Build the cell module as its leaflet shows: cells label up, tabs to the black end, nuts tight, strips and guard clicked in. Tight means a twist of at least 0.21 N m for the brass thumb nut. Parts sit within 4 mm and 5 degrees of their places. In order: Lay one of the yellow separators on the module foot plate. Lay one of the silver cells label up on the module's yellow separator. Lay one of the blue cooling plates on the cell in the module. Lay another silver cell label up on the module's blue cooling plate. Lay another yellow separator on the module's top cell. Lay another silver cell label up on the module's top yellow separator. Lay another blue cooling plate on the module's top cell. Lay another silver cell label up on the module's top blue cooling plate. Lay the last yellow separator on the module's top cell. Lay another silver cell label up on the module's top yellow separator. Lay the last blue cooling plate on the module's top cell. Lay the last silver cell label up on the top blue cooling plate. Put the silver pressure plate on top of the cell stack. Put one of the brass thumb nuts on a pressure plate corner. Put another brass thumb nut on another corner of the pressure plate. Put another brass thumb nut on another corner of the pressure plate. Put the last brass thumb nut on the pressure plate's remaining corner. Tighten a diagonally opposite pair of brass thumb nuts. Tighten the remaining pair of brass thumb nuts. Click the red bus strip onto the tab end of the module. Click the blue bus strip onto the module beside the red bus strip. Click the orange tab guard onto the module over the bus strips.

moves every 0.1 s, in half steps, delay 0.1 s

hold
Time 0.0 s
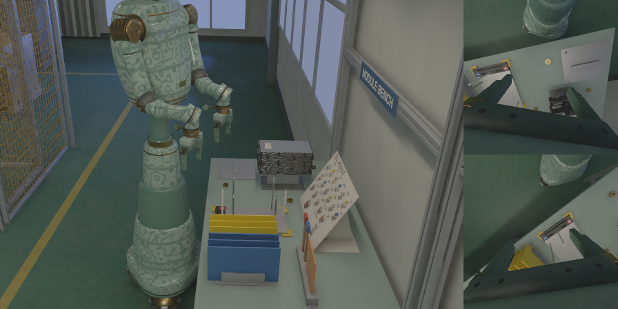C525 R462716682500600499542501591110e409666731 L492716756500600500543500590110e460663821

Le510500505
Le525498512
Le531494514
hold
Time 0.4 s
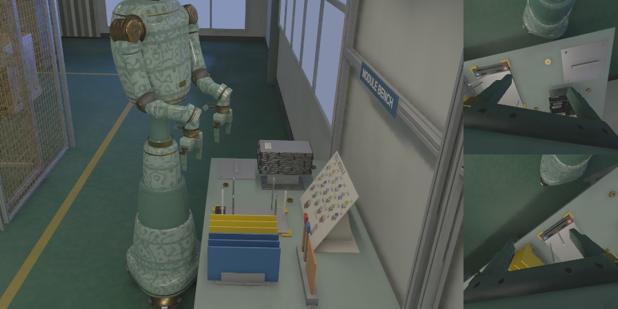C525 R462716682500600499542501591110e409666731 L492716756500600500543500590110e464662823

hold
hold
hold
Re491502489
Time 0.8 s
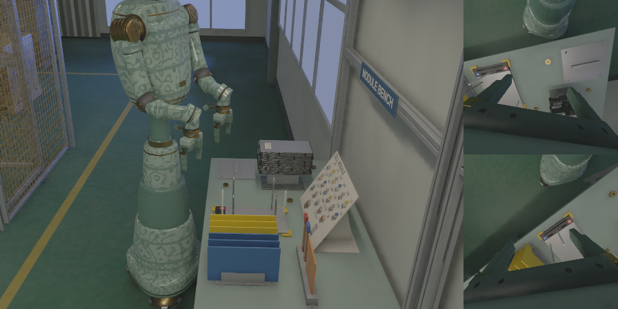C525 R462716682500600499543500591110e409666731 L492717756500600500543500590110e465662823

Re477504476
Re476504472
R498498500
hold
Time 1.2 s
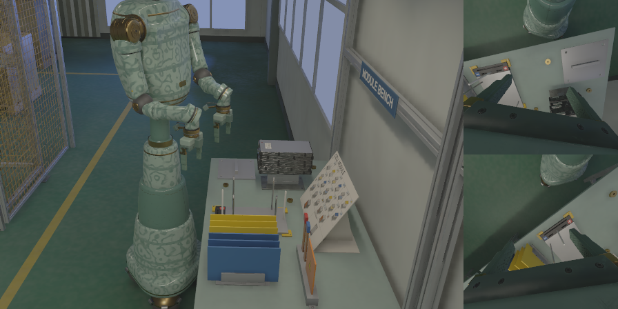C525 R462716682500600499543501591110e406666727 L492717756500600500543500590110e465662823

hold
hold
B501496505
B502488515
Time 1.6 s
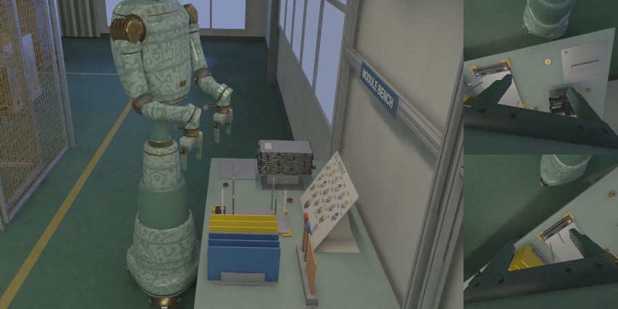C525 R463715682500600499542501591110e406666726 L492716756500600500542500591110e464662822

B504479527
B506470538
B508462547
B510457554
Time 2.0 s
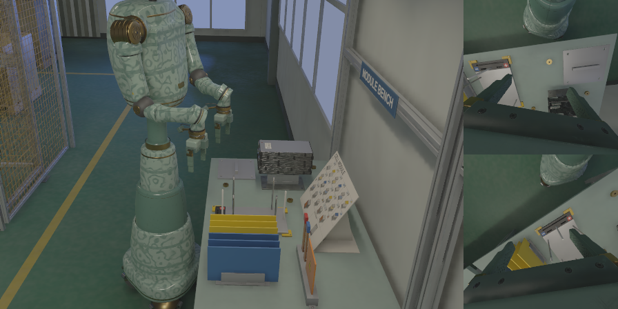C525 R471715675500600499532501595110e410666713 L493716752500600500532500595110e458662815

B511454559
B511453560
B510453559
B509457554
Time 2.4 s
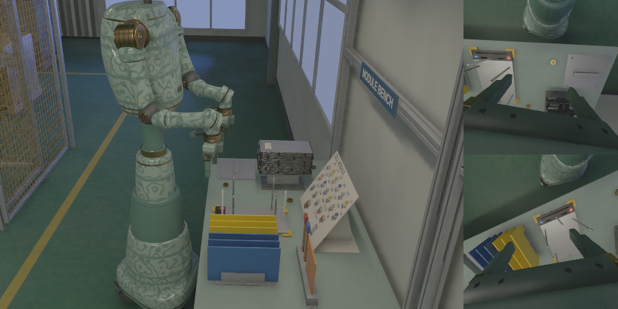C525 R488716667500600499514500599110e420666693 L495717746500600500515500599110e449662803

B509462548
B507469539
B504477528
B502487516
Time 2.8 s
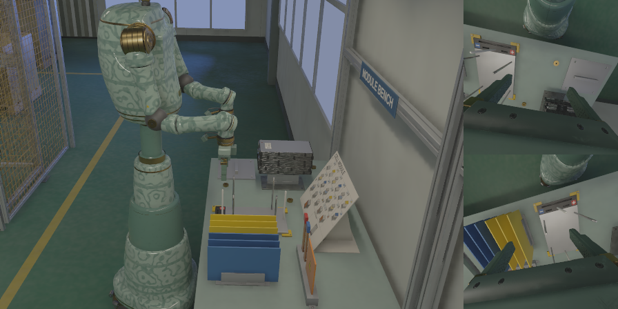C525 R499716662500600500502500600110e429666681 L497717742500600500503500600110e444662793

hold
hold
hold
hold
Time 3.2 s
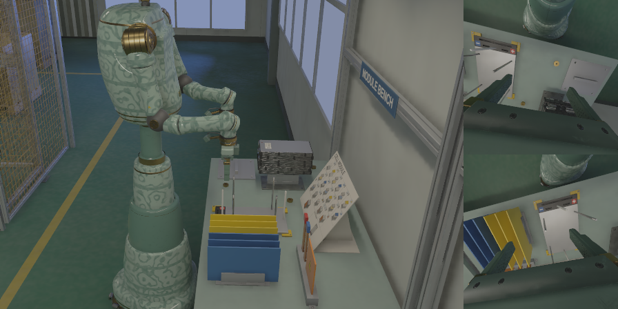C525 R500715663500600499501501600110e430666680 L496716743500600500502500600110e444662792

hold
hold
hold
hold
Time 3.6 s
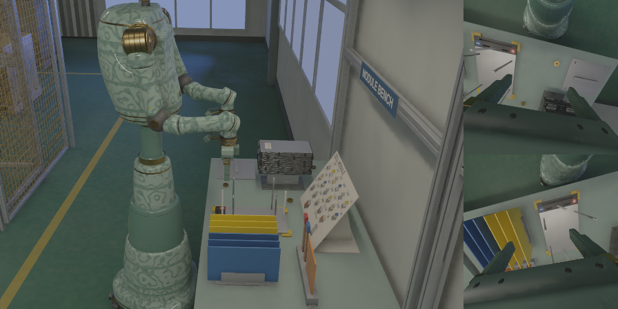C525 R500716663500600500501500600110e430666680 L497717742500600500502500600110e444662792

hold
R500500500
hold
R498500500498498502500
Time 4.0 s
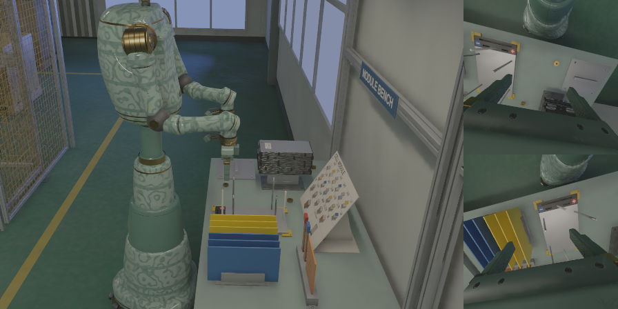C525 R500716663500600499501501600110e430666680 L497717742500600500502500600110e444662792

R496502498494494502500
R494502496490488503500
R492504493486482507500e500500504
R491504491481478509500e500500506
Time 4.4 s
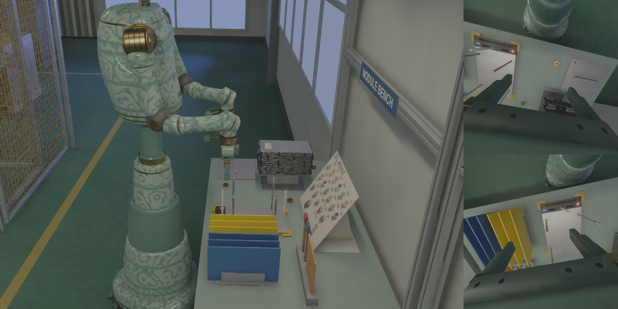C525 R499716662497600492492508599110e430666680 L497717743500600500502500600110e444662792

R491502491477474511500e500500504
R493498488473468512500e500500502
R501490486467462514500e504500500
R515476485461456514500e510498499
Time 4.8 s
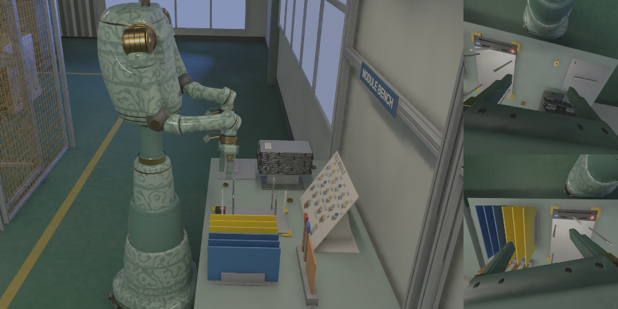C525 R498716659493595470467526591110e430666681 L497717743500600500502500600110e444662792

R535456482455450513500e518496495
R561430482449444511500e531492492
R587400488443442506500e543488487
R605372495440444500500e555482480
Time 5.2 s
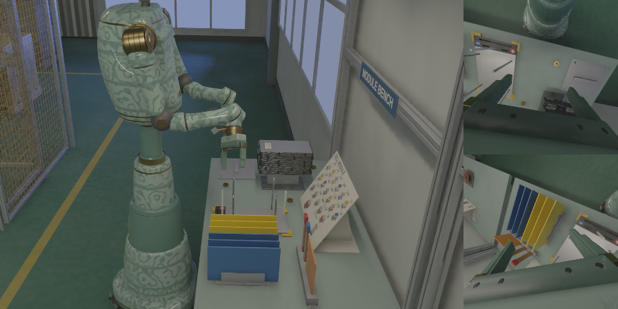C525 R511701656507577436433551554110e436665679 L497717743500600500502500600110e444662792

R612346503434446498500e564476472
R612322511426450495500e570470468
R603302525418454493500e572462465
R584294540412462492500e573456463
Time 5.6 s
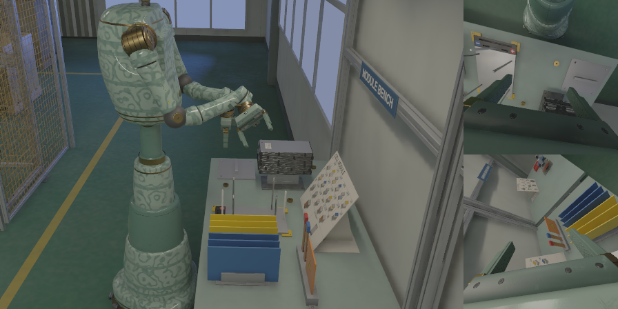C525 R535662659538532413426566492110e452658673 L497717743500600500502500600110e444662792

R563288554406470490500e573448461
R538288569403480488500e569442458
R511292581395490483500e567434454
R482298589387504477500e560426446
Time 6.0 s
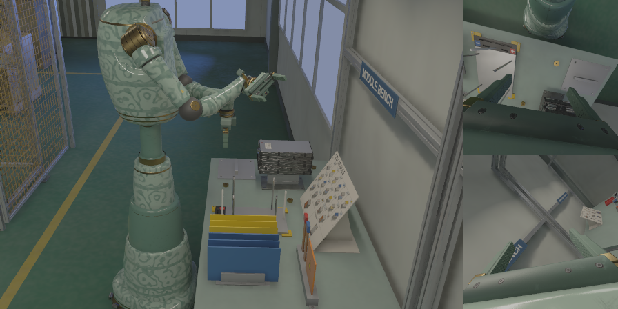C525 R543617674551464422436544437110e467646664 L497717743500600500502500600110e444662792

R444304597374522468500e551418431
R402328596365544455500e530416412
R370374590364564441500e505420396
R356434583372580430500e479430390
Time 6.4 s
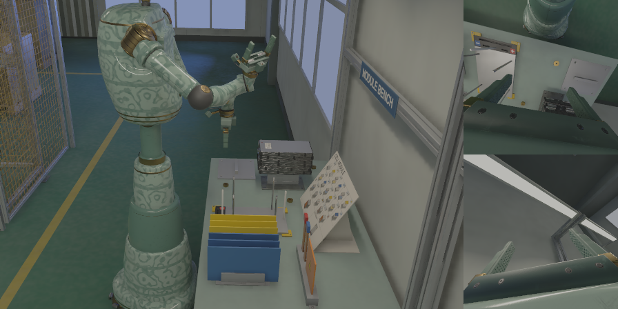C525 R524580695512402484421500439110e474628647 L497717743500600500502500600110e444662792

R359498579383590418500e459434389
R377556572392592407500e445436394
R406598554400586397500
R436624530409574392500
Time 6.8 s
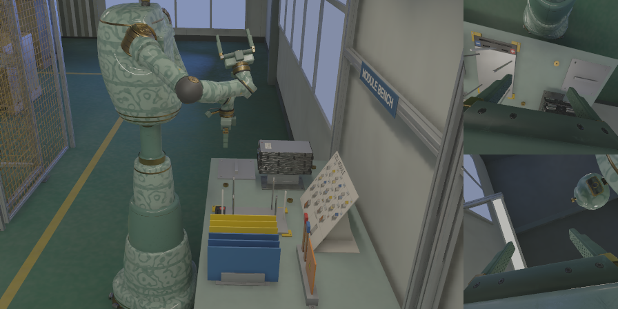C525 R497590710469433567407535492110e463615624 L497717743500600500502500600110e444662792

R460628503417554390500
R477616484426532399500e455434453
R490596475431510413500e470438468
R496576470434494430500e491444485
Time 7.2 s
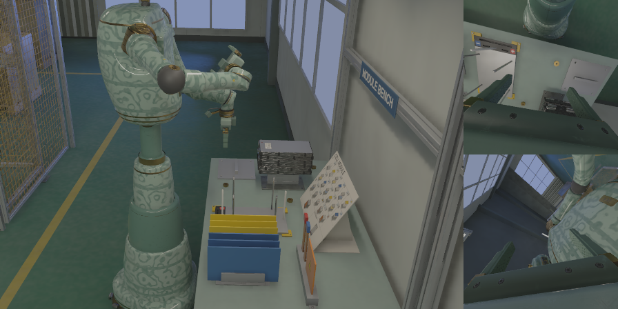C525 R491615708467506594454586478110e452602613 L496716742500600500502500600110e444662792

R500560464438486444500e502444494
R507546456439484456500e506448498
R515536449438486462500e510448501
R526526444440492466500e508446505
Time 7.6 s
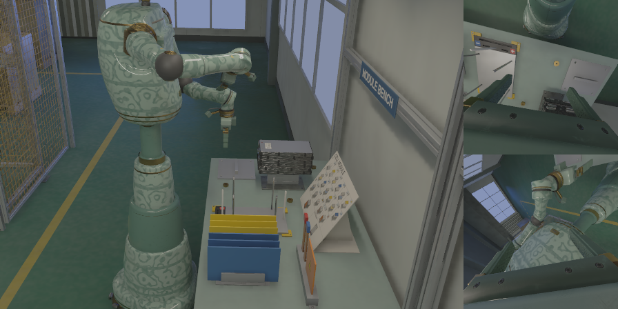C525 R493627698470558575490577437110e453590612 L497717743500600500502500600110e444662792

R534516438444496468500e502450502
R540506434446500468500e502454504
R542496433450504471500e498454504
R542488435454506471500
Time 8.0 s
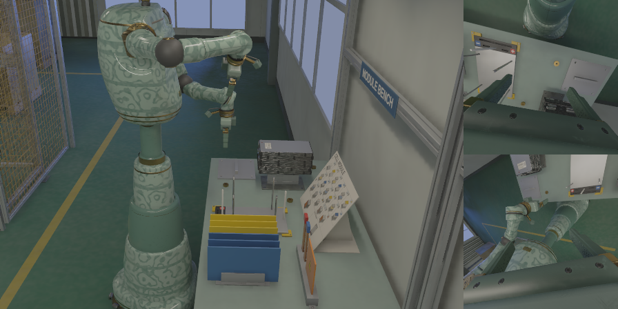C525 R502629684488588546505547412110e453580612 L497717743500600500502500600110e444662792

R542480437458508473500
R540474440462508473500
R536472446467510476500e492466503
R531470452471510478500
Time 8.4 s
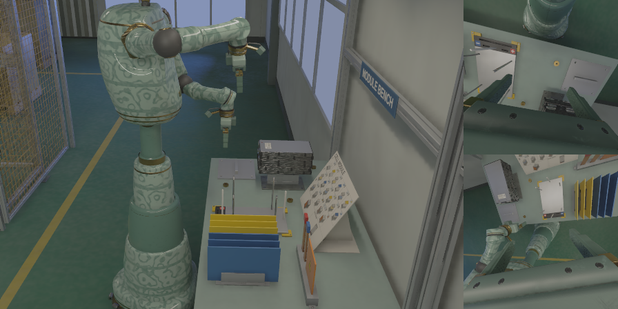C525 R511624670510598520506519402110e451573613 L497717743500600500502500600110e444662792

R527470458475510482500
R522472465481508485500
R516476473485506487500
R511482481489506491500
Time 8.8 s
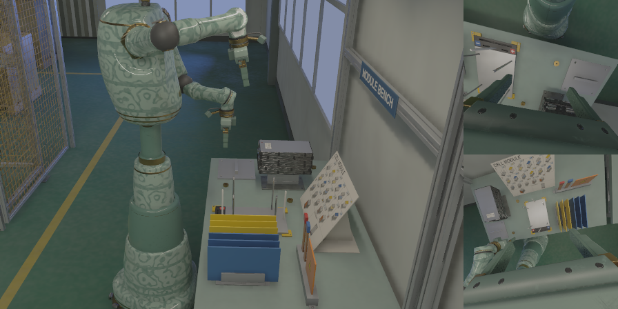C525 R517617662523597504501503400110e449569613 L497717743500600500502500600110e444662792

R507488488492504493500
R504494494
R500498498
hold
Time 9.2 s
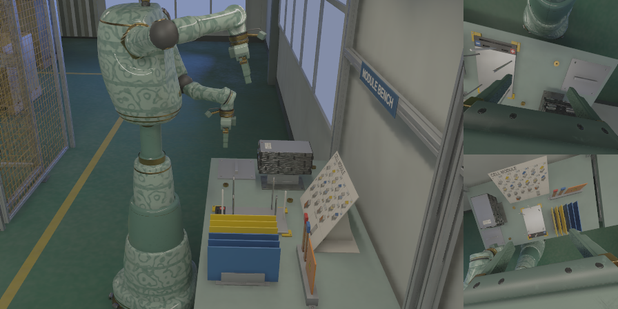C525 R518616660526597500500500400110e449569613 L497717743500600500502500600110e444662792

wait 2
L506496498500500498500
L516492495498498494500
L531488492495498488500
L545482487493498482500
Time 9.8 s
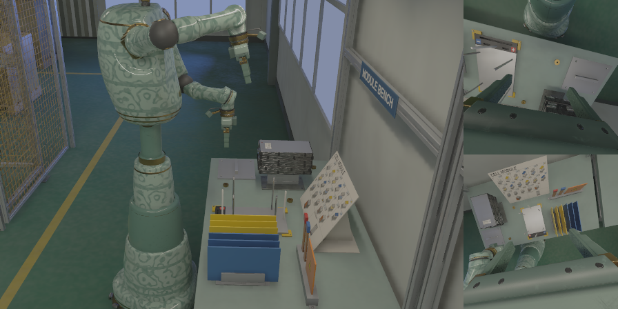C525 R518616660526597500500500400110e449569613 L499715742503600499501501600110e445661792

L557474484493496478500
L570466478492496473500
L582456475488498467500
L592442470485500461500
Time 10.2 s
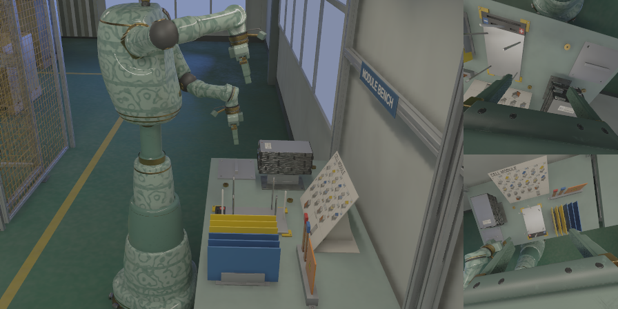C525 R518616660526597500500500400110e449569613 L513709738521597494499507600110e451659793

L602426467483502455500
L609410463483504449500e545474511
L613392457482508443500e549470513
L611372451480512439500e547466513
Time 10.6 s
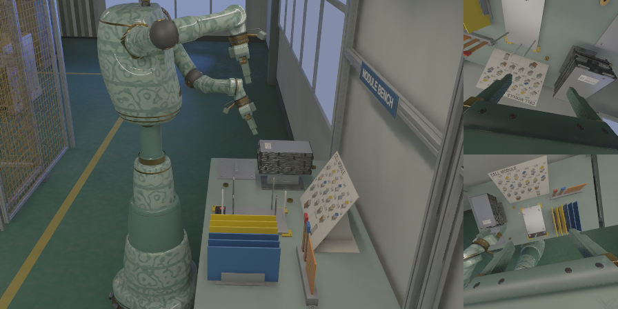C525 R518616660526597500500500400110e449569613 L536692730553583482506517598110e461653794

L604352447480518435500e547464511
L588334442480524431500e547460513
L568322436483530427500e547456513
L546310433487536425500e549450513
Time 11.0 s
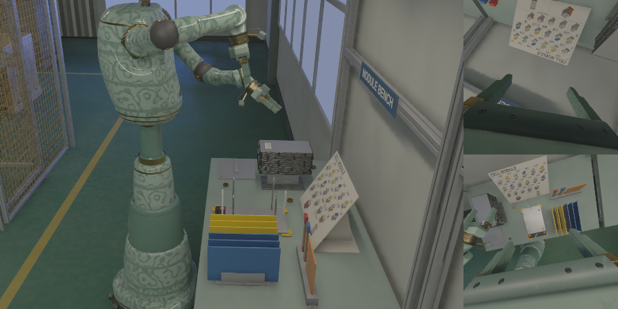C525 R518616660526597500500500400110e449569613 L558659718581545463530522593110e472644796

L521310431493542423500e547448515
L492314431497548422500e545444515
L468330434505550424500e541442515
L448354438513550423500e539438515
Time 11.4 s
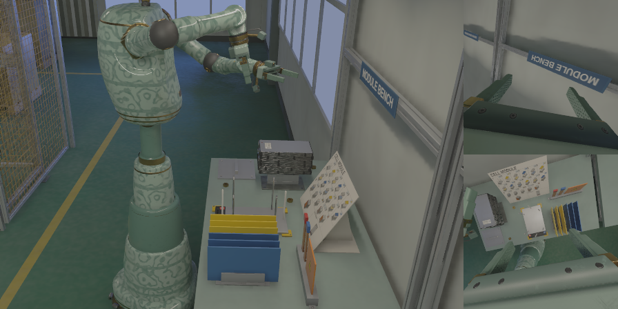C525 R518616660526597500500500400110e449569613 L561619703576497435565497576110e482631799

L433382446521552423500
L427416457529550426500
L428448469537548428500
L435478484545546431500e523436516
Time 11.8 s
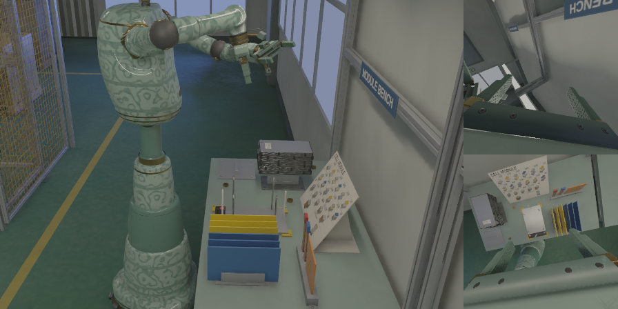C525 R518616660526597500500500400110e449569613 L547596692539479410571445544110e489617803

L448502501548542435500e519438515
L461524515552538441500e517438513
L476536533556534447500e513438515
L489542547557530454500e509442515
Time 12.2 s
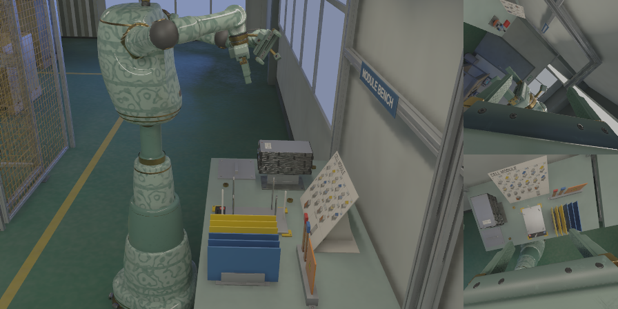C525 R518616660526597500500500400110e449569613 L537598693505506400542409497110e492604806

L500542560557526462500e507438514
L510540569556520470500e505444510
L515532577554516473500e503448510
L519524581551512479500e503448510
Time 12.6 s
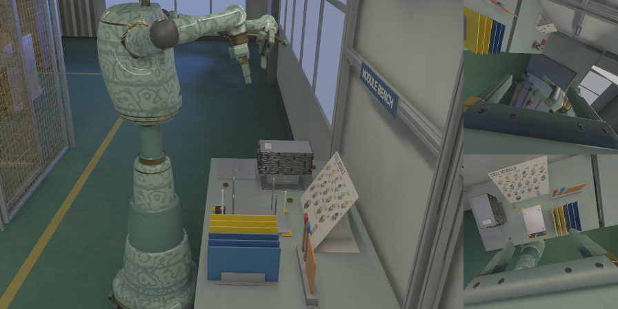C525 R518616660526597500500500400110e449569613 L538607706495546412513412453110e493593809

L521516582547508483500e502452506
L519508579543506489500e498458506
L517502575539504492500e496460506
L516498567532500494500e498468504
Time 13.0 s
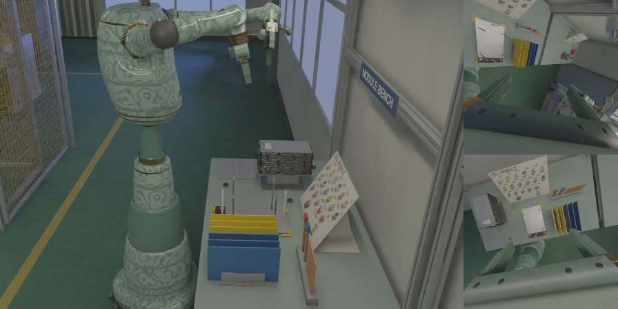C525 R518616660526597500500500400110e449569613 L542610724497573432501432427110e493583811

L512496557526500496500e496474506
L509496549522500497500e496478504
L506494536516498497500e498482504
L502496524510498499500e500490502
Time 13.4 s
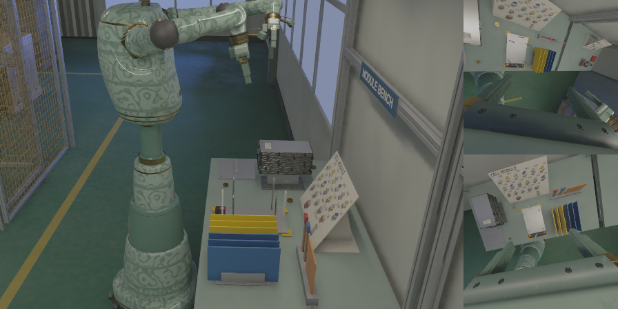C525 R518616660526597500500500400110e449569613 L544609736499585447499447415110e492579813

L501496512506500500500
hold
hold
hold
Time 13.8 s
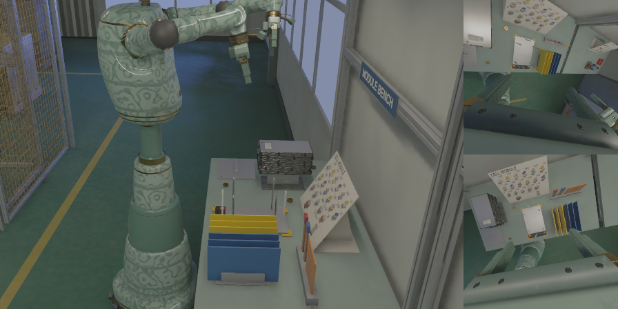C525 R518616660526597500500500400110e449569613 L545609738499587450499450413110e492578812

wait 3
L498498500
L496498502
hold
hold
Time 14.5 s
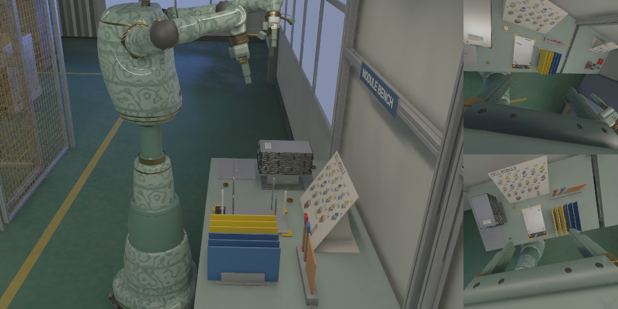C525 R518616660526597500500500400110e449569613 L545609738499587450499450413110e492578813

R498498502498500500460 L500500500500498500460
R498498502498500500460 L500500498500498500460
R498500502500500500460 L500498498500500500470
R498500502500500500464
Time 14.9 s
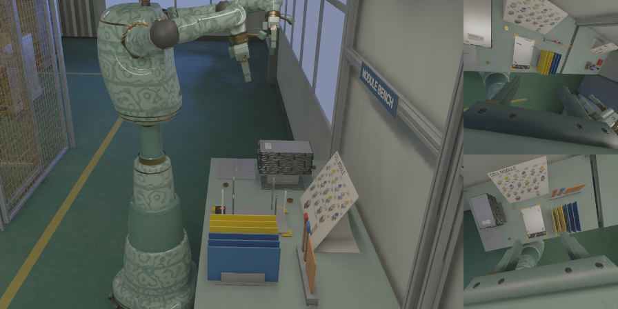C525 R518616661526597499500499400070e449568613 L545609738500587450500450413066e492578812

hold
hold
hold
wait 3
R500502500 L498504502
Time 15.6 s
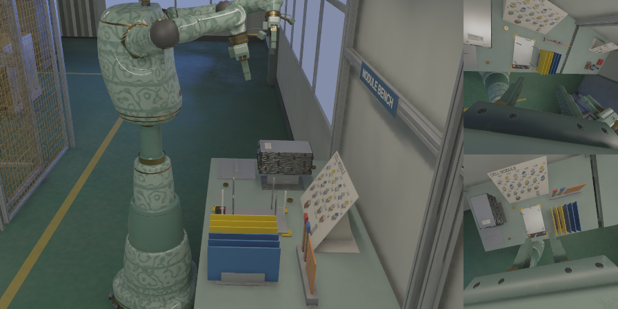C525 R518616661526597499500499400034e449568613 L545609738500587450500450413066e492578812

R500508500e500510500 L498510502e500510502
R498516500e502522500 L500514500e500516500
R498520500e502530498 L500520500e500520500
R500526500e502534500 L498526500e500526502
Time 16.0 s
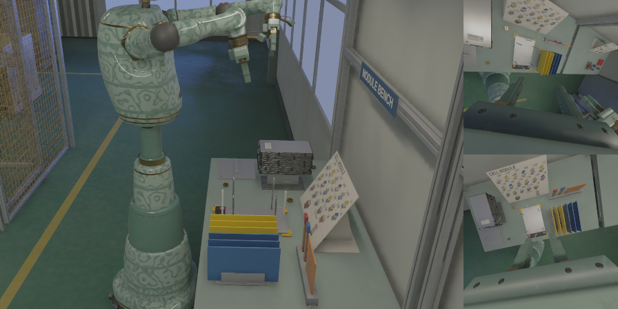C525 R518619661526597499500499400034e450572613 L545612738500587450500450413066e492581813

R500534500e502544500 L498534500e500534502
R498538500e502550498 L500540500e500538500
R498544500e502548498 L500544500e500540502
R498548500e502548498 L500548500e502542504
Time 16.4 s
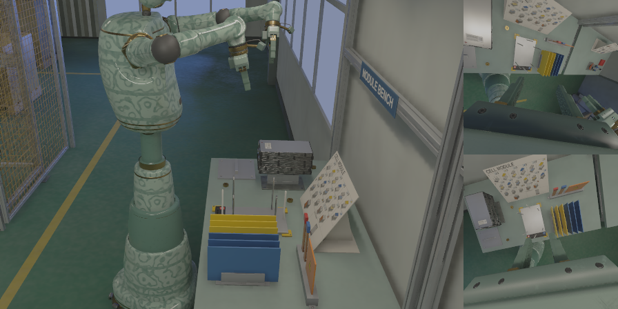C525 R518628661526597499500499400034e450583613 L545621738500587450500450413066e492589813

R500538500e502542500 L498538500e500536504
R500540502e502544500 L498538500e500538502
R498542502e504548500 L498542502e502542502
R498538500e502544498 L500538502e502540502
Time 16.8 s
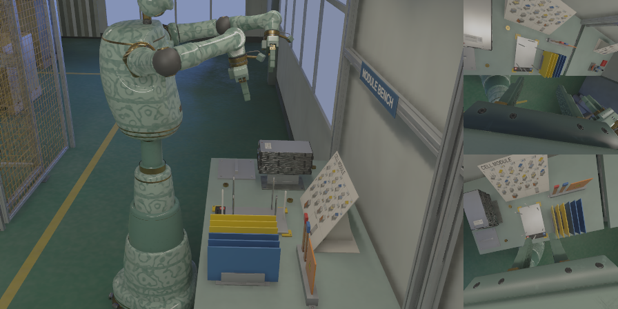C525 R518638661526597499500499400034e451593612 L545631738500587450500450413066e493598813

R500530500e502536500 L500530500e500532502
R500534500e502538500 L498534500e500534502
R498540500e502544500 L498538500e502538502
R498538500e502544498 L500538500e500538500
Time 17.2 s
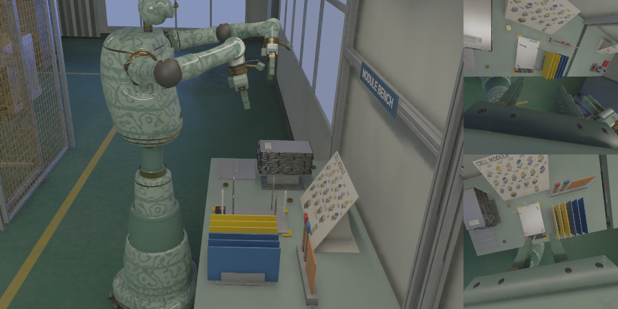C525 R518646661526597499500499400034e451602612 L545639738500587450500450413066e493606814

R500538500e504544500 L500540500e502540502
R500540500e504544500 L500540502e502540504
R498542502e504546498 L500540502e502542502
R498536502e502542498 L500536500e502538502
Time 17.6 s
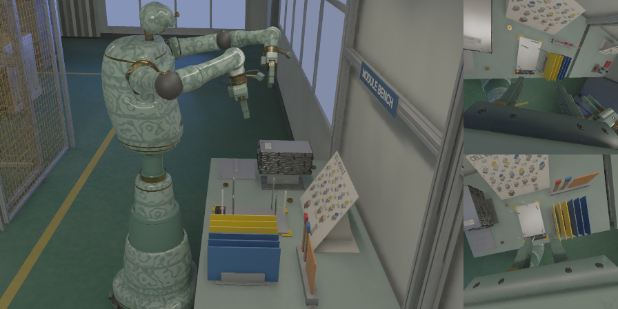C525 R518655661526597499500499400034e451612612 L545648738500587450500450413066e493615814

R500534500e502538500 L498536500e502536502
R500540500e502544498 L498540500e502542504
R498542500e504548498 L500542500e502542502
R498540500500500502500e504544498 L500540500e504540504
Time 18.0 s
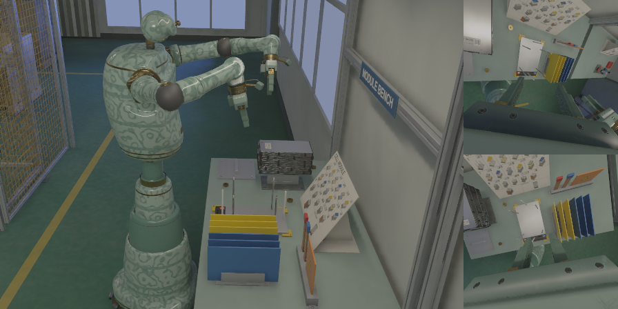C525 R518664661526597499500499400034e452622611 L545657738500587450500450413066e494624815

R500532500e504536500 L498530500e504532504
R500534500e502540498 L498534500e504536504
R498538502e502544498 L498540502e504542504
R500544502e502548498 L500542500e506544504
